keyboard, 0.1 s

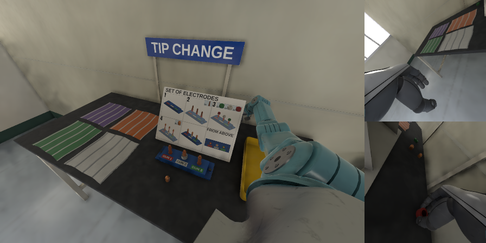R 347 523 678, 12 99 9, -55 0 83, 21, tips 15 30 124, 21 66 125, 3 66 125. L -477 333 -40, 0 100 0, 57 0 -82, 41, tips 15 -19 124, 21 -75 125, 4 -75 125. Base. Head -46 37. Camera 546, 0 60 80, 100 0 0

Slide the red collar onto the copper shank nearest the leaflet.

R> r9 x14 L> x1
